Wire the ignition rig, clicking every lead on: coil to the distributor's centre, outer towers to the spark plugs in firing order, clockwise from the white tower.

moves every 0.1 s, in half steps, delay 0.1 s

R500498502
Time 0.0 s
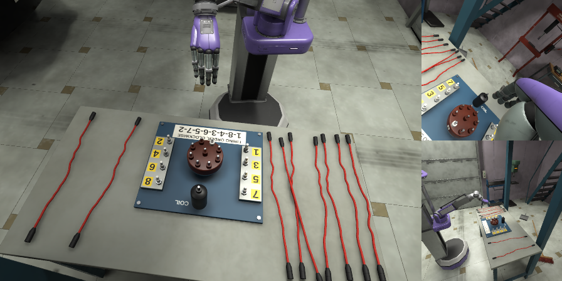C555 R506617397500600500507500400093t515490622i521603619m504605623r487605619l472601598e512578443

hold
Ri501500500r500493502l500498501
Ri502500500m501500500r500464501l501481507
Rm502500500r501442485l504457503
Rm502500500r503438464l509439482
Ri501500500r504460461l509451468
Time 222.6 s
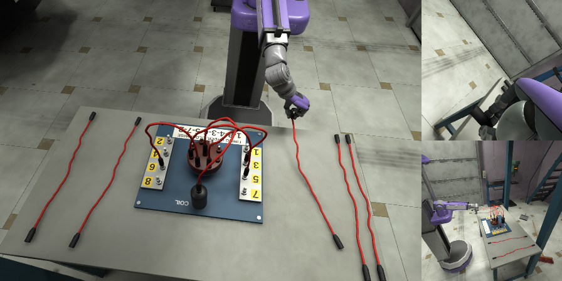C555 R587689417502599486600500508008t516534622i522558622m507554623r492528564l483531556e562632442

R389492530494488500500
R387490532492486498500
R387488534493486496500
R388486536493486494500
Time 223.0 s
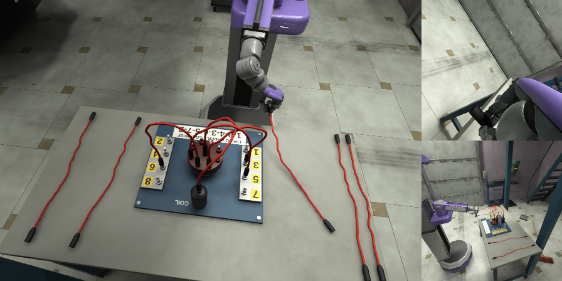C555 R561686424506598480598498518008t516534622i522558622m507554623r492528564l483531556e537631449

R390482537489486493500
R389478538483486492500
R389474538478488490500
R390472537472490489500
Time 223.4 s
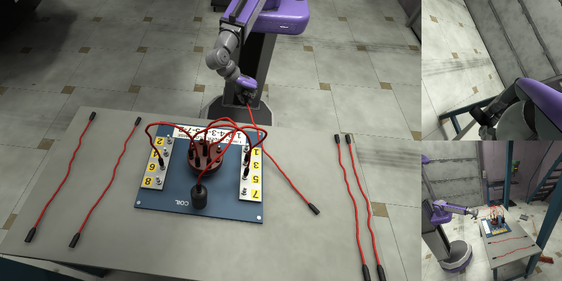C555 R541682431514595471596494527008t516534622i522558622m507554623r492528564l483531556e522629455

R396468530463492491500
R404466521458496494500
R413466509456498495500
R419468496456498495500
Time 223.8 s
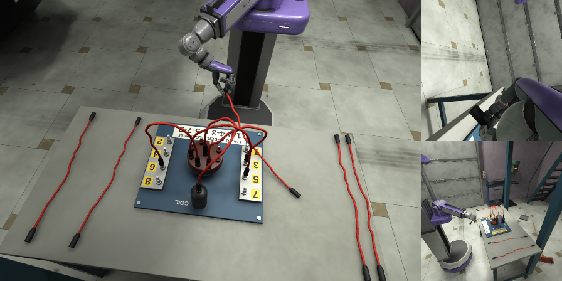C555 R520675436523582447594495533008t516534622i521558622m507554623r492528564l483531556e502628467

R425470479456496493500
R429472462455494489500
R435474447456492485500
R440478434459492484500
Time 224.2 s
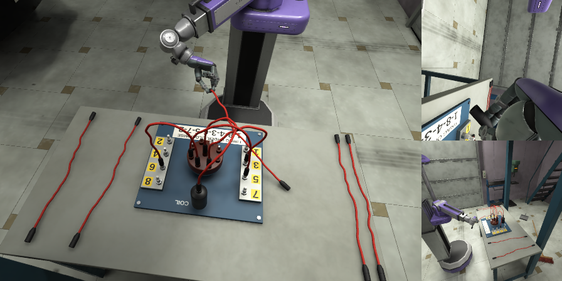C555 R505668429531559425593500537008t516534622i521558622m507554623r492528564l483531556e485629471

R448480419459492484500
R453484408459492484500
R459490399461492482500
R467496393465492483500
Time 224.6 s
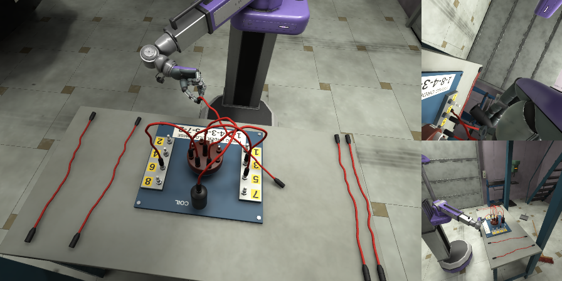C555 R494663408543527414590500545008t516534622i521558622m507554623r492528564l483531556e466639454

R478504391469492484500
R485510393472494487500
R495516406476498488500
R501520420482500489500
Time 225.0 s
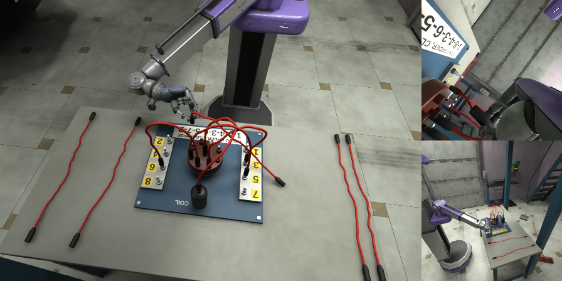C555 R490664385549504413587500549008t516534622i521558622m507554623r492528564l483531556e458651432

R506524442487500493500
R508528461493500496500
R507522479t502528488i500487496m498488494
R503510495t502527488i500488496
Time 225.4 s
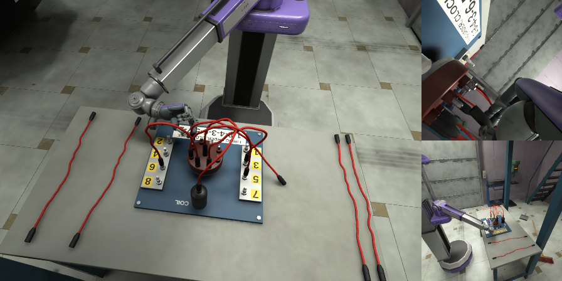C555 R491669376550496413587500550008t516533623i522558622m508554623r492528564l483531556e458659423

Rt502528488
Ri498488496m497486494
hold
hold
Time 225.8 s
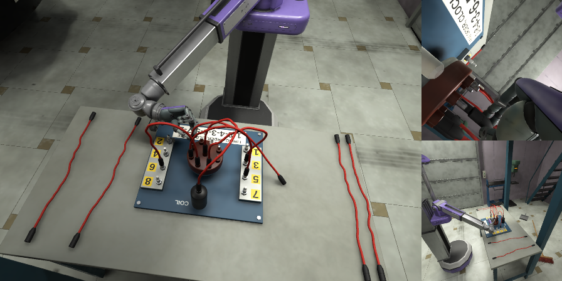C555 R491669376549497413587500549008t515533623i524557622m505555623r492528564l483531556e458659423

hold
R504496501
hold
R501498502
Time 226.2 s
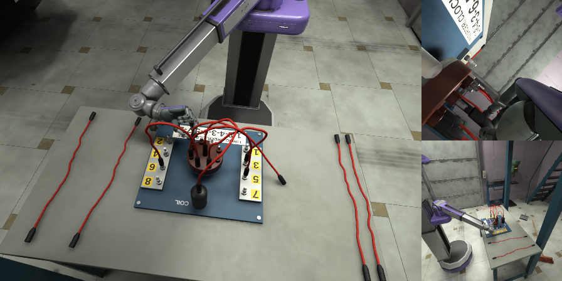C555 R492669376549497413587500549008t515533623i524557622m503554623r492528564l483531556e458659423

hold
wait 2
R500504498
R501508496
R501508496
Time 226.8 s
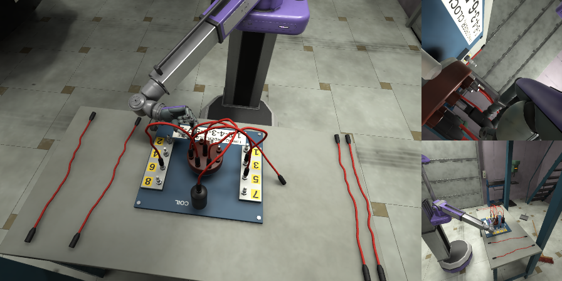C555 R492670376549497413587500549008t515533623i524557622m503554623r492528564l483531556e458659423

R502508500
R501510502
R500510502
R500506500
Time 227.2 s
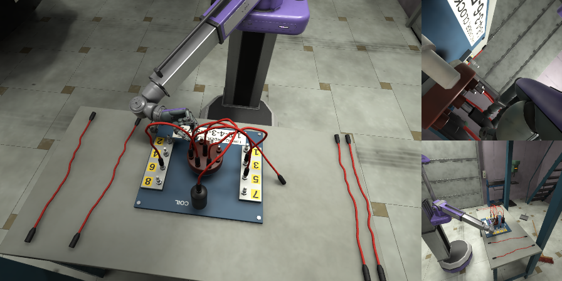C555 R492672375549497413587500549008t515533623i524557622m503554623r492528564l483531556e458662423

hold
hold
hold
R500504502498492500500t506540478i496482493m502481489
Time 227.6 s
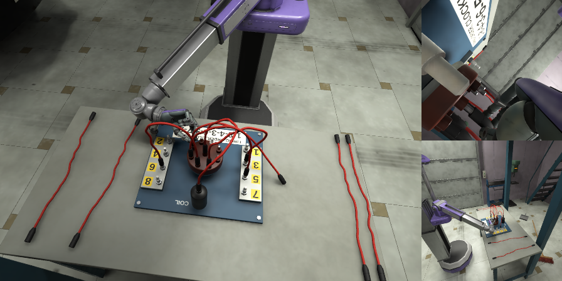C555 R492673375549497413587500549008t514533623i524557622m503554623r492528564l483531556e458662423

R497512503499486498500t508546470i495478490m501477485
R496518501500490498500t510551464i496474488m500474482
R496524501t511554458i496471485m498471479
R496522499t512556451i493469483m497468476
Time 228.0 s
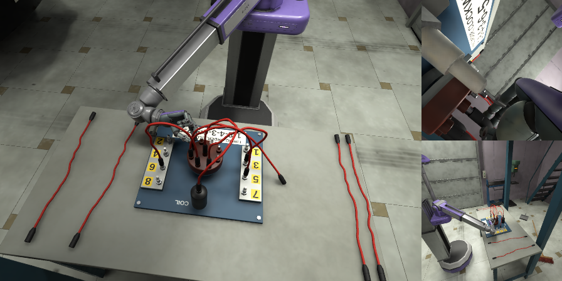C555 R491675375555495416584499555007t515533623i524557622m506554623r492528564l483531556e456665420

R497526497502498500500t513557451i493468483
R493530496502496500500
R491526496502494500500m497467476
R493528496504500501500
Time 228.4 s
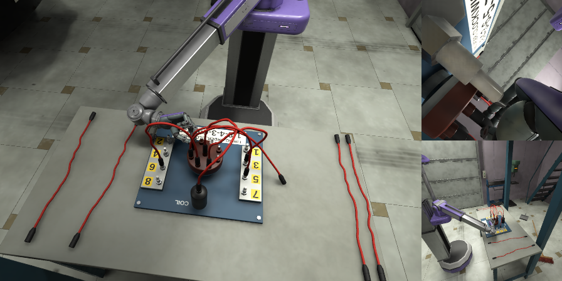C555 R491677375557494418582499557007t513534622i524557622m506554624r492528564l483531556e454668417

R494530499506508501500
R498530500504516501500
R500528498504518501500t516558451i493467482m497465474
R497526497503504503500
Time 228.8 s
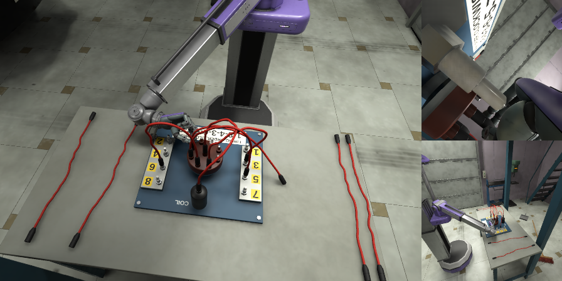C555 R491677376553494416585499553007t511534622i523556622m506555624r492528564l483531556e456668420

R491526496503490503500
R491526494503490503500
hold
hold
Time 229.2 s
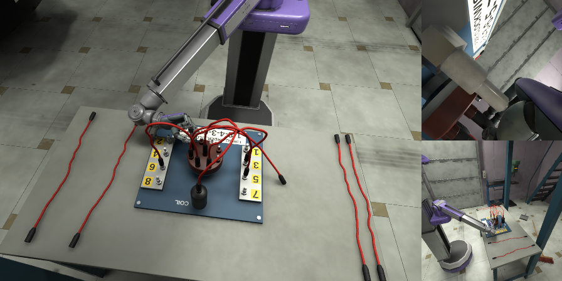C555 R491677376555494417583499555007t510533622i523556621m506554624r492528564l483531556e455669419

R495516497t515555457i494471485m498469478r499500500l500500502
R496508499t510538479i498486494m499485489r499501505l500501505
R498500500t506506497i500505501m501506498r499503508l500501511
R499490504t504493500i501512501m500514499r500502510l500500508
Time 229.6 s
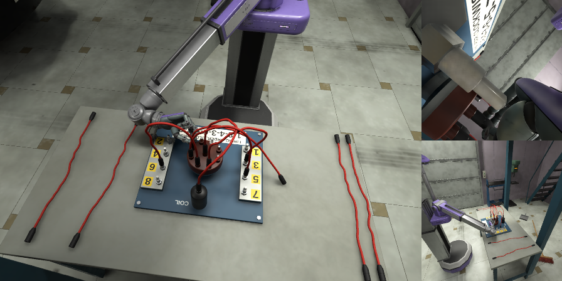C555 R491677375555495417583499555007t511533622i523557622m506555624r492529566l483531558e455668419

R492478517t504491500i500512501m500514499r500501507l499500505
R486464532502502500500t503491500m499510500r500501505l500500502
R493458546504508499500t501496500i500503500m500503500l500501505
R509462554509516496500t499500500
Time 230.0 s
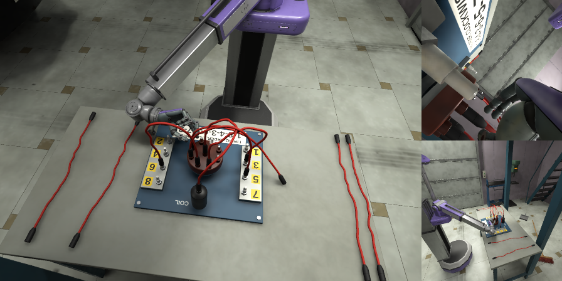C555 R489673378555496416584499555028t516526622i524569623m507569623r492531576l482531566e454663423

R544476546516526492500i500499500m500499500
R579492530523532489500l500501502
R601500515526534486500t500501500
R608500504527536484500
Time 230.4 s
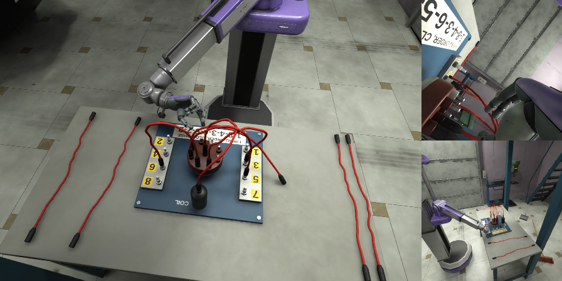C555 R500668387536506407593487535028t515526622i524569623m506569623r492532579l482532570e475656442

R614500495529538482500
R618502488532540481500
R618502480532540481500
R618502474532540481500
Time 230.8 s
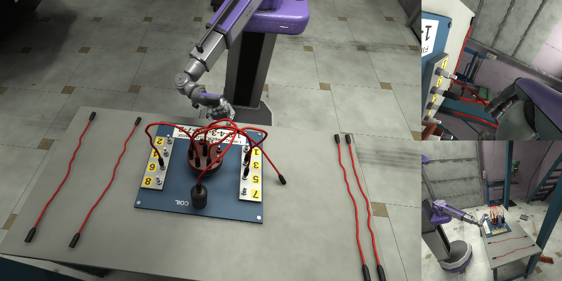C555 R520669386514522403596472508027t515527622i524569623m506569623r492532579l482532570e499653450

R609502467530540481500
R600502463530542481500
R588504460528542480500
R576506459525542482500
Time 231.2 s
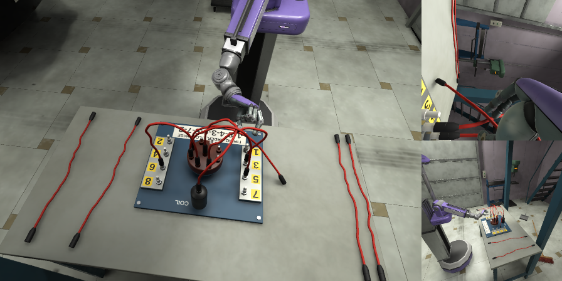C555 R542671379490543410588461472027t515527622i524569623m506569623r492532579l482532570e529646452

R563506460523542483500
R552506464522542485500
R544508465520542486500
R538512470520542486500
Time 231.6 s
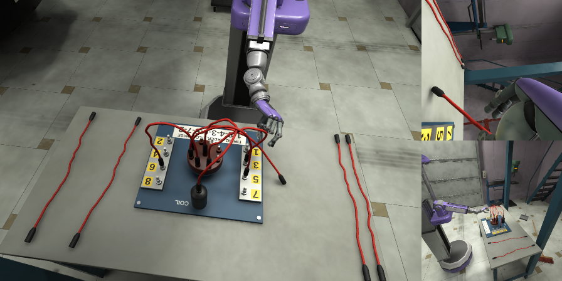C555 R556673372471561427568460439027t515527622i524569623m506569623r492532579l482532570e551642448

R531512475517536488500
R522506479510530492500
R515502479508530494500
R518504476510536492500
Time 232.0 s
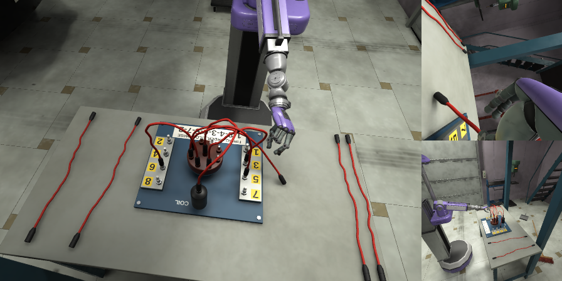C555 R562676367458573446543464417027t515527622i524569623m506569623r492532579l482532570e568639439

R524514471515546489500
R527522466516556487500
R530524464517560488500
R529524466517562488500
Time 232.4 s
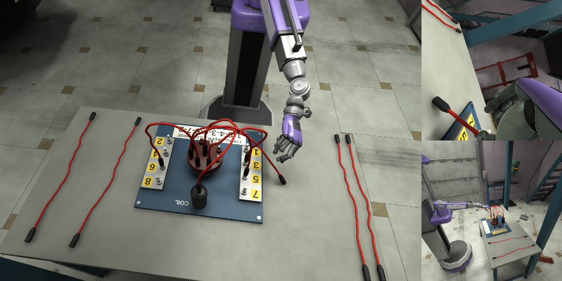C555 R567680361449581471508471405027t515527622i524569623m506569623r492532579l482532570e585638423

R525524467517562490500
R520524470515558491500
R515522473513552491500
R512516478510542492500
